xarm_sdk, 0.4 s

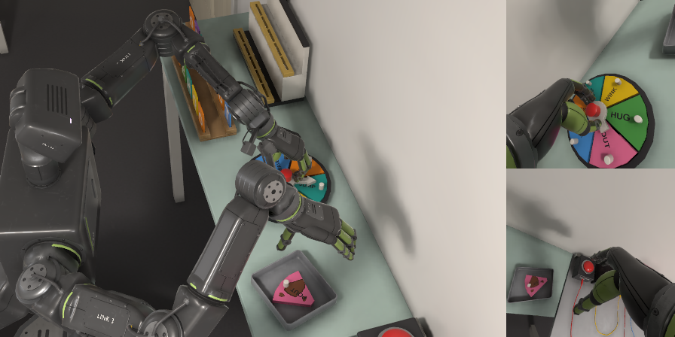R 533 -217 322, 0 0 -100, 100 0 0, 96, tips 15 -12 123, 21 106 124, 4 106 125, -13 107 122, -28 104 102. L 535 178 53, -1 0 -100, -98 19 1, 40, tips 15 -19 125, 24 -74 125, 6 -74 125, -10 -40 66, -22 -39 59. Camera 340 -1017 1478, 6 65 -76, 100 -7 2
right.set_servo_cartesian([533.5, -216.6, 322.4, -179.9, 0.1, 90.0])
right.set_gripper_position(850)
right.move_thumb(15.0, -12.0, 123.1)
right.move_index(21.1, 105.6, 124.2)
right.move_middle(3.9, 106.2, 125.3)
right.move_ring(-12.6, 106.7, 121.6)
right.move_little(-28.2, 104.3, 102.2)
left.set_servo_cartesian([534.9, 177.5, 53.3, 179.2, -0.4, -100.7])
left.set_gripper_position(350)
left.move_thumb(15.1, -19.3, 124.8)
left.move_index(23.6, -74.1, 124.9)
left.move_middle(6.3, -73.6, 125.0)
left.move_ring(-9.9, -40.2, 65.7)
left.move_little(-21.6, -39.4, 59.3)

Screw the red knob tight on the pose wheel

right.set_servo_cartesian([533.9, -217.2, 321.9, -179.9, 0.1, 90.0])
left.set_servo_cartesian([535.8, 177.5, 53.1, 179.3, 0.2, -54.1])
left.set_gripper_position(348)
left.move_index(23.6, -74.2, 124.9)
left.move_middle(6.3, -72.9, 125.1)
left.move_ring(-9.9, -40.1, 65.1)
left.move_little(-21.4, -39.2, 58.9)
